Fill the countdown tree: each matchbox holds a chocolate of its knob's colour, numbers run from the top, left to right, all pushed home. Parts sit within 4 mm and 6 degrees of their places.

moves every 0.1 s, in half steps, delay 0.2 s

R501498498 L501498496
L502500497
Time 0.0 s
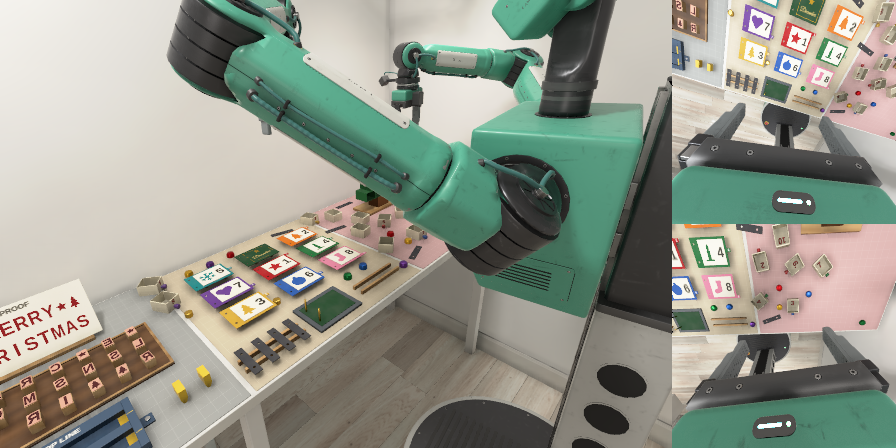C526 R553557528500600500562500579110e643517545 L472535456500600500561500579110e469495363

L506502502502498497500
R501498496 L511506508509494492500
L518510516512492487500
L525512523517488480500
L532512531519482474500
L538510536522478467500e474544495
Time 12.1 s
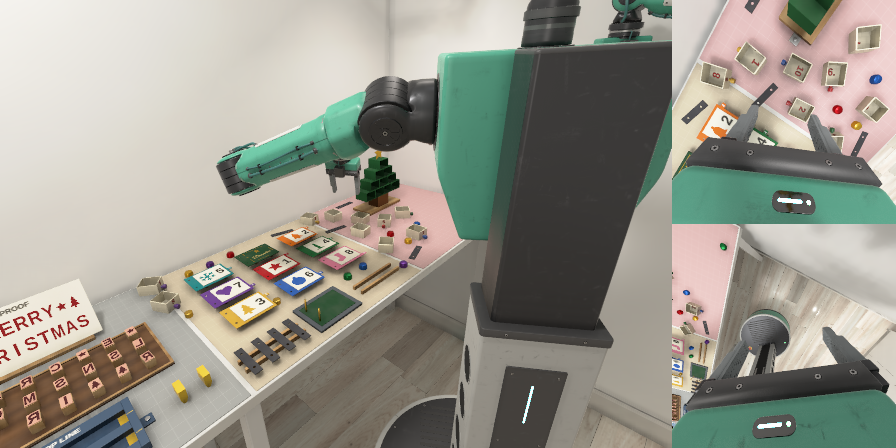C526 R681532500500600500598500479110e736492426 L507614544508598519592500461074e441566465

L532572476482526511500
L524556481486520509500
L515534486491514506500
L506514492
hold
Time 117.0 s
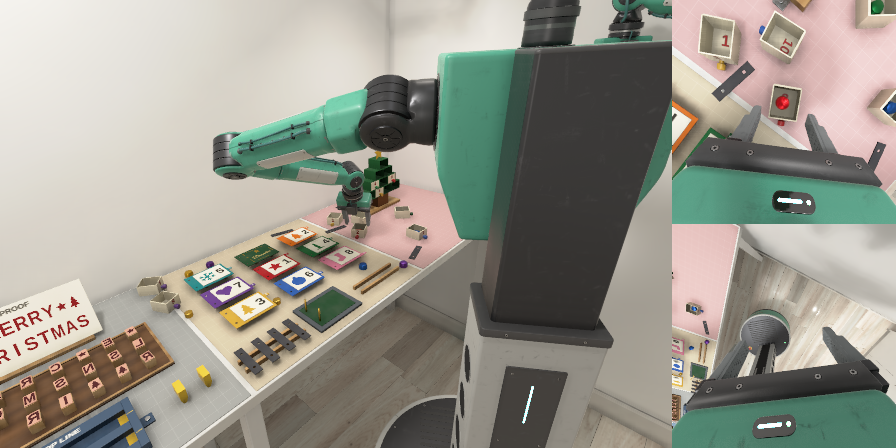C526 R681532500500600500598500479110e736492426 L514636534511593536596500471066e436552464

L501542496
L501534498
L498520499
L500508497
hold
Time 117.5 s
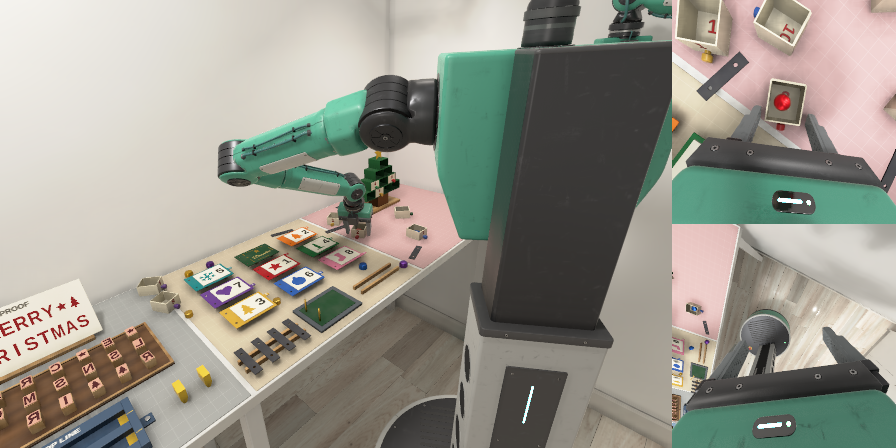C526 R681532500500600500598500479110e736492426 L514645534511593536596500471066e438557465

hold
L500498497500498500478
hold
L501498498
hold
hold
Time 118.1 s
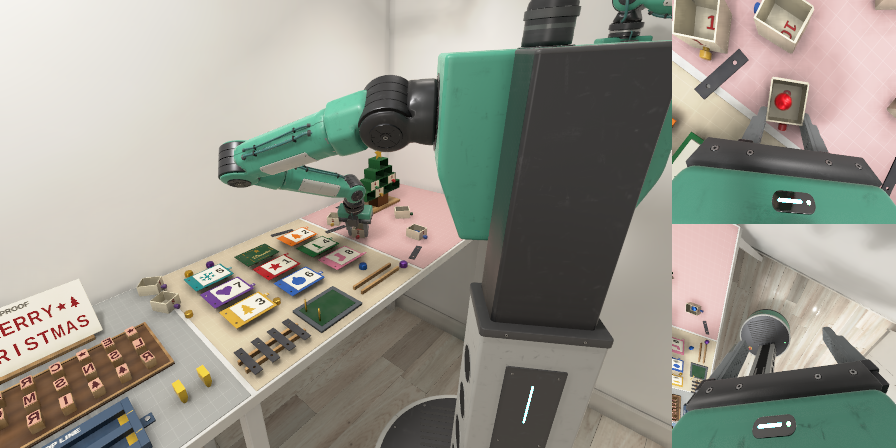C526 R681532500500600500598500479110e736492426 L514645533510593536596500472047e438557465

L498498499500500500496
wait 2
L501498498
L501494498
L501480498
L501462498
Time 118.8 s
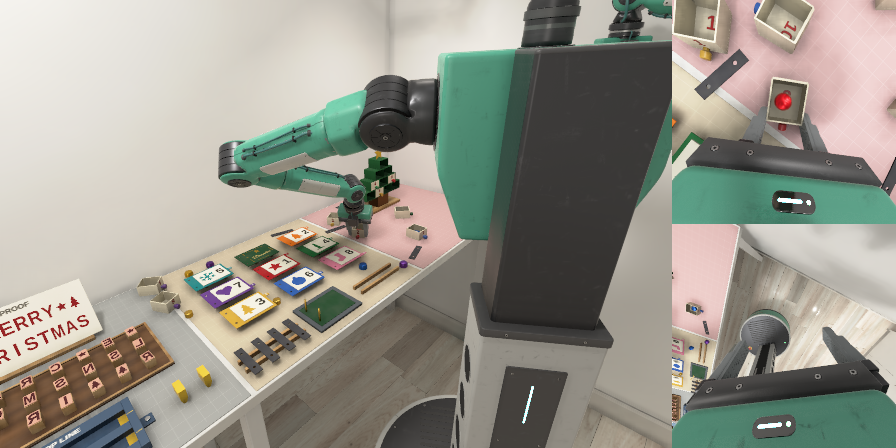C526 R681532500500600500598500479110e736492426 L514645533510593536596500472047e438557465

L506438502
L512420511500498500500e496474509
L527430525500486500500e513496529
L540452540500472500500
L552468551500464500500
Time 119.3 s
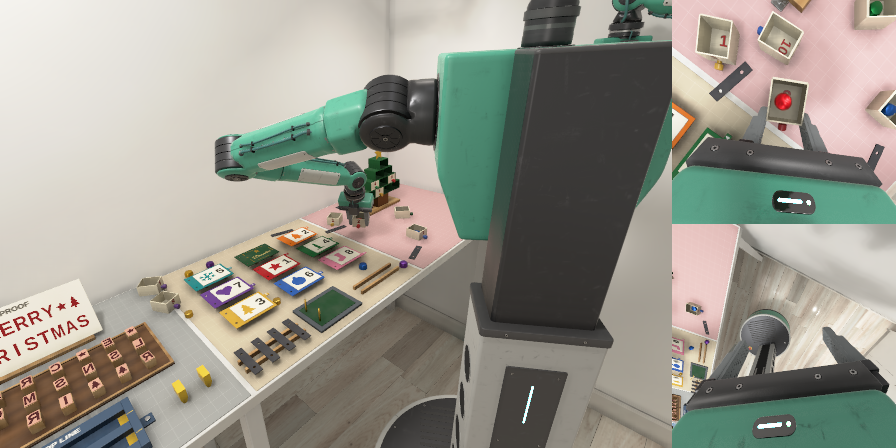C526 R681532500500600500598500479110e736492426 L516631535510593536597500474047e437553467

L555474553500462500500
L557474554502462501500
L555472553503462500500
L556472551503462500500
L556474551500462500500
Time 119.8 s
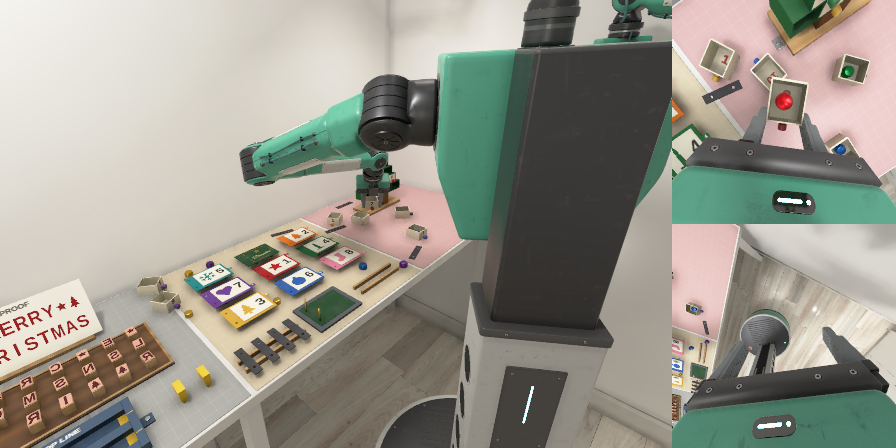C526 R681532500500600500598500479110e736492426 L531623549497593537600500507047e453566483

L557474554500462500500
L555472553502462501500e588514562
L556472551502462501500e591506559
L554472552501462498500e593504553
L541476555501462498500e586500546
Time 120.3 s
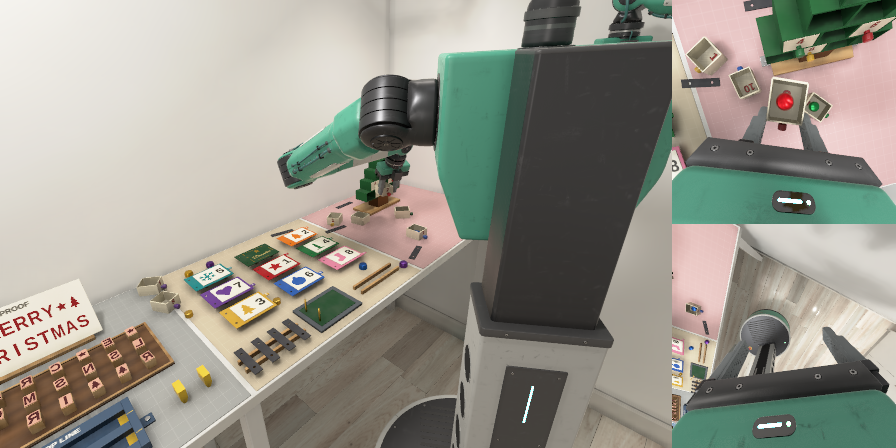C526 R682532500500600500598500479110e736492426 L546616564484593534590500543047e477572500

L525480558502464501500
L502486544502474501500
L487494528503484500500
L485496511501492498500
hold
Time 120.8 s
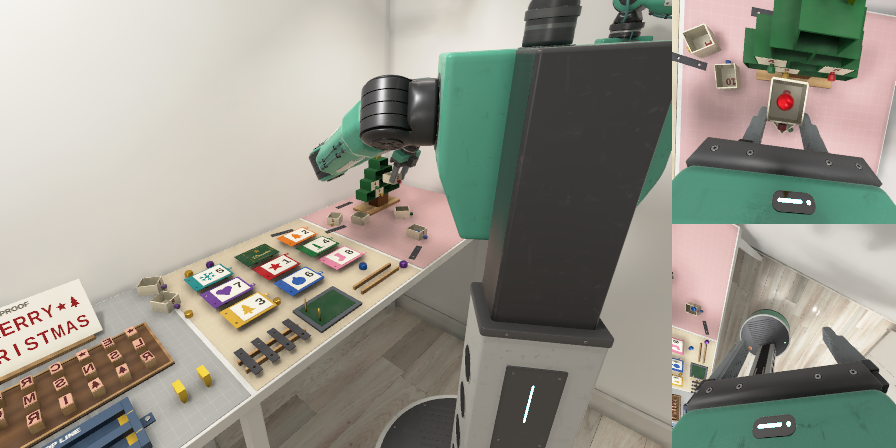C526 R682532500500600500598500479110e736492426 L554611577475593527574501567047e492571508

L498498499
hold
L497500500
L488498506499502502500
L479498512497504500500
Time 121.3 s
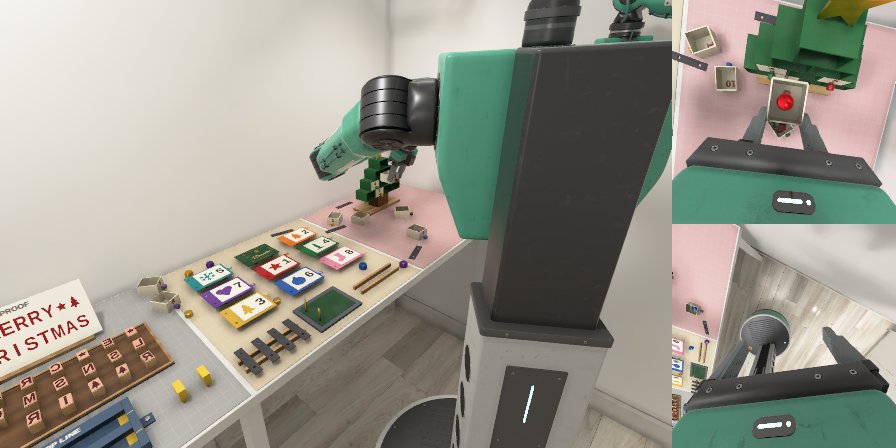C526 R682532500500600500598500479110e736492426 L553611579474593527572500570047e492571508

L475498517
L476498519
L486498512
L495498504
hold
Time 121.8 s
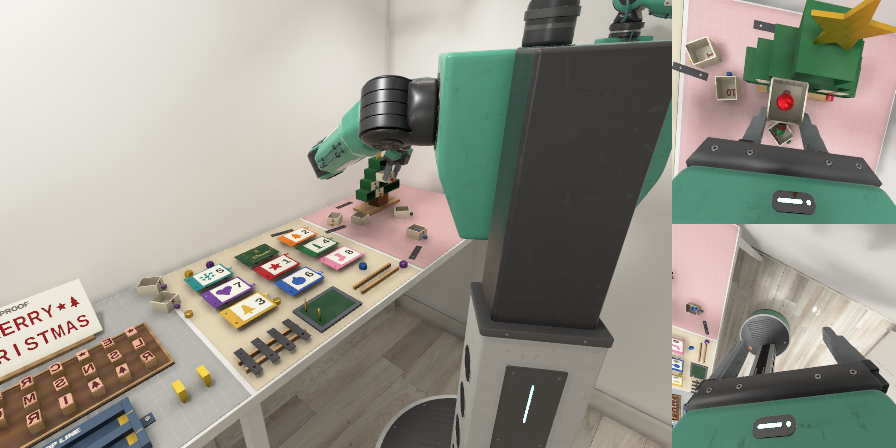C526 R682532500500600500598500479110e736492426 L548611584474593526573501568047e491569508

hold
L485498511
L472498524
L472498524
L481498516500500500510
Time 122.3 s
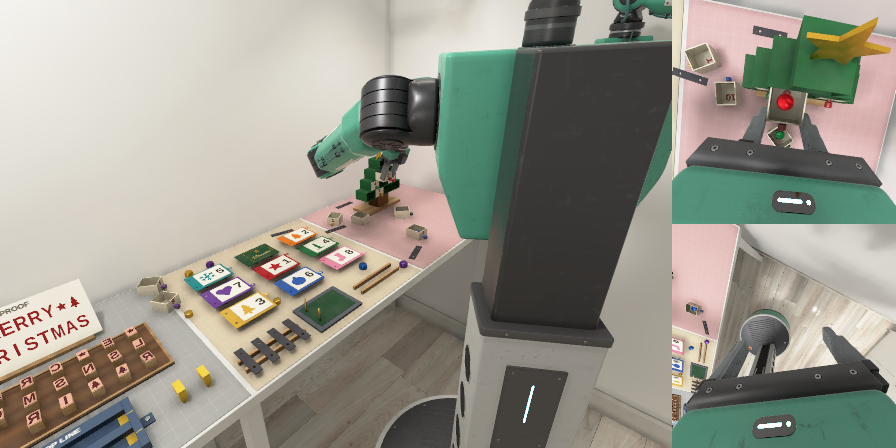C526 R682532500500600500598500479110e736492426 L545611587474593526573501568047e490568509

L490498507500500500508
hold
hold
L501498496502500501500
L511500485511500508500
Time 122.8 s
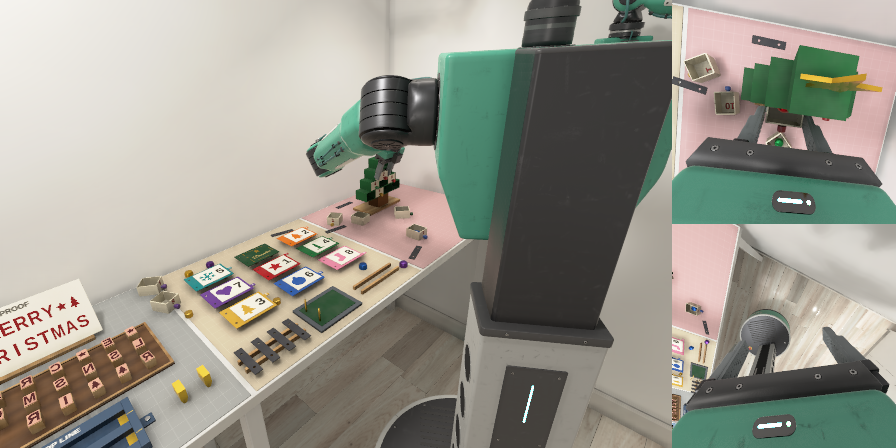C526 R682532500500600500598500479110e736492426 L542611589475593526573501568055e490568509

L523502475521500515500
L527502470525498521500e510508500
L526500472525498521500
L516500482516498512500
L506500492505500504500
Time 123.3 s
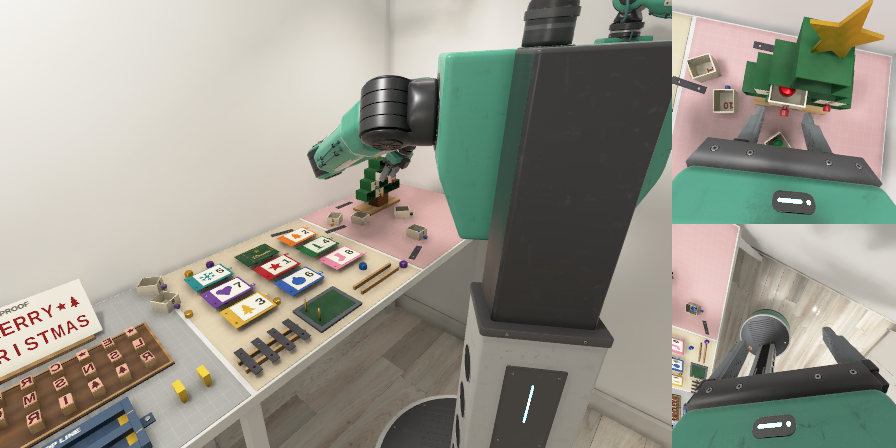C526 R682532500500600500598500479110e736492426 L547611584463585539572500569055e490570508

hold
L497500498500500500469
hold
L498498499
hold
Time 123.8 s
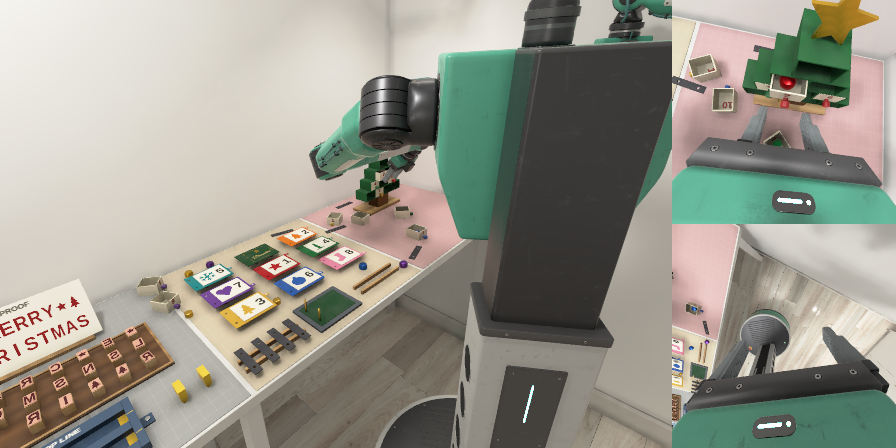C526 R682532500500600500598500479110e736492426 L548612583460581543572499569027e491570508

L497498500
L485498511
L475498521
L472500524
L477500521500500500500
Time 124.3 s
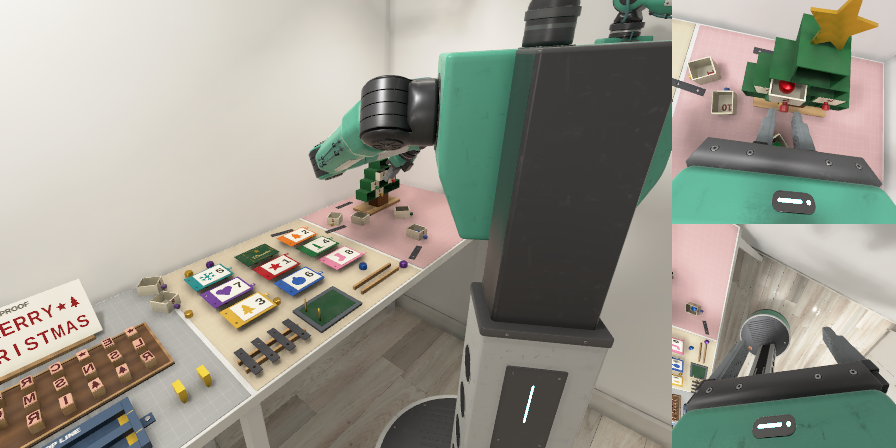C526 R682532500500600500598500479110e736492426 L547612585460581543572499569024e491570508

L481498516
L485496514
L490496507
hold
hold
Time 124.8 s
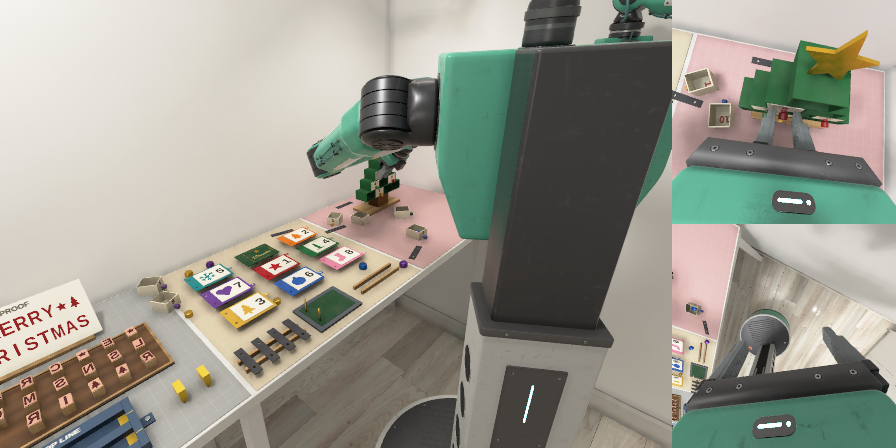C526 R682532500500600500598500479110e736492426 L542612590460581542572499569024e490569508

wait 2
L509500487
L523500475
L537504463
L545508456500496500540e526512505
L543518462498484499540e540514507
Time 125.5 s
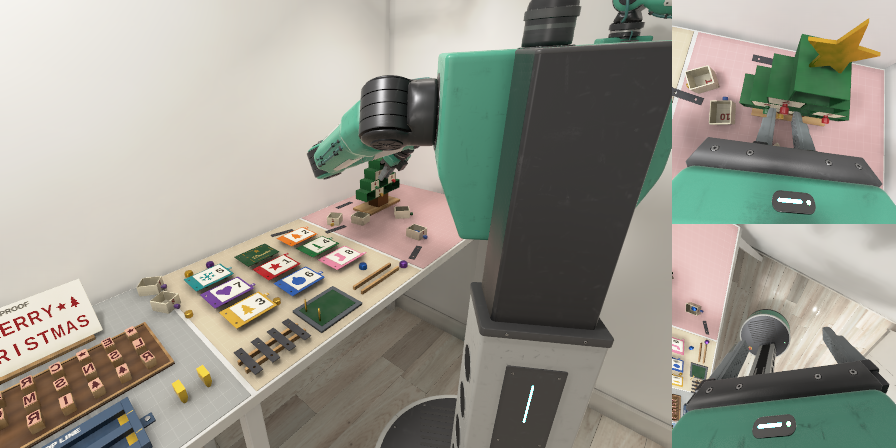C526 R682532500500600500598500479110e736492426 L545612587460581543572499569024e491571508

L535524473497472498532
L528532479495466496500
L527536483498464496500
L527536483498462496500
L529538481498462496500
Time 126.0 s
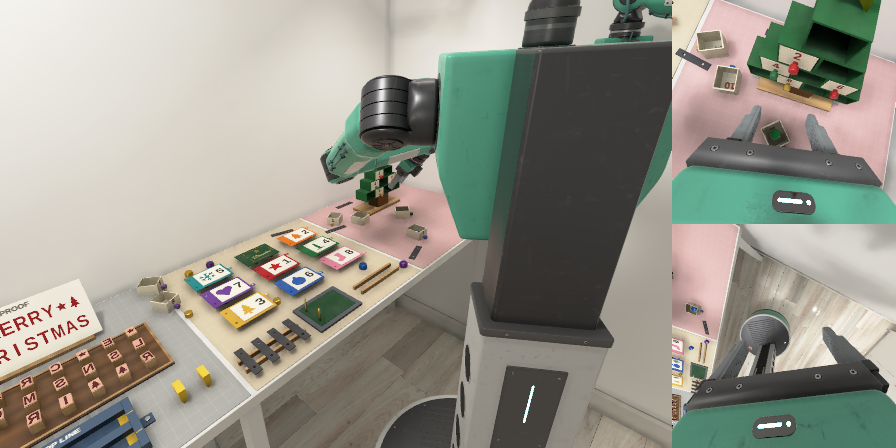C526 R682532500500600500598500479110e736492426 L555619579454583531555500583066e504576509

L530538483499464494500
L529536484499464494500
L528534486499464494500
L526534485498468496500e556504499
L522526487500476497500e542500501
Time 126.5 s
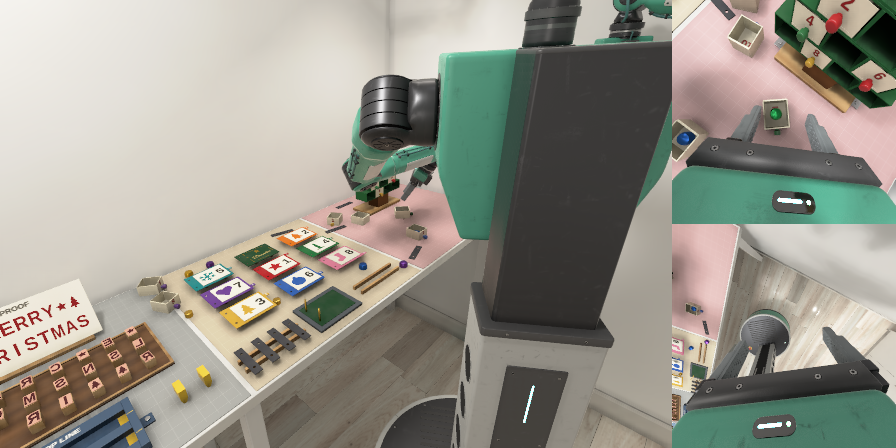C526 R682532500500600500598500479110e736492426 L564629575450586512523500597066e520581508

L513516492501484498500
L505508494501492498500
hold
hold
hold
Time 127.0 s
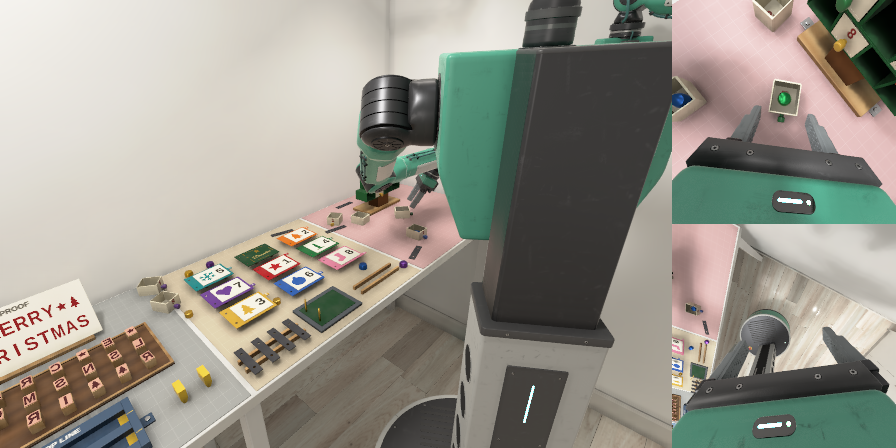C526 R682532500500600500598500479110e736492426 L568635573450586503506500600066e526582508

hold
hold
L496498499
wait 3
L493508500
L487522501
